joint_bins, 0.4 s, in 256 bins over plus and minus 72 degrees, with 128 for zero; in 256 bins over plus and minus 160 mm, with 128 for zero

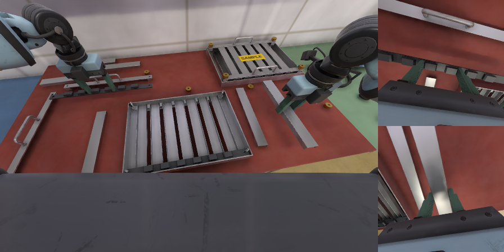R joints 107 65 -71 116 89 -99 40, 452 -328 80, 1 0 -100, 17 -99 0, 36. L joints 134 52 -110 90 -81 81 45, 560 342 67, 1 0 -100, 17 -99 0, 79. Torso joints 384. Base. Head 0 60. Camera 189 0 419, 50 0 -87, 0 -100 0

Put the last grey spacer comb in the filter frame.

128 128 128 128 128 128 128 64 129 112 129 135 131 126 150 165 129 128 128 128 128 128
